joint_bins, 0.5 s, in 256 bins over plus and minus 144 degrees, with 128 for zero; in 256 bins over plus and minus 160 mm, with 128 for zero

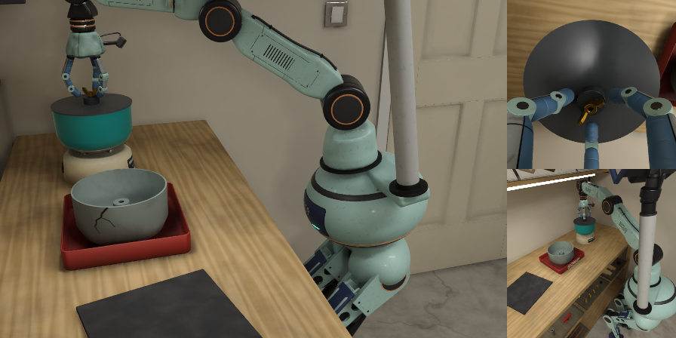R joints 18 40 35 3 96 -86, 586 -186 234, 0 -1 -100, 37 93 -1, 50, tips 0 -33 146, 28 16 147, -28 17 146. Torso joints 209. Base. Camera 568 1246 585, -26 -89 -38, -96 28 0

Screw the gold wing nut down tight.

128 127 129 128 127 90 31 128 141 128 117 122 128 138 122 128 128 128 128 128
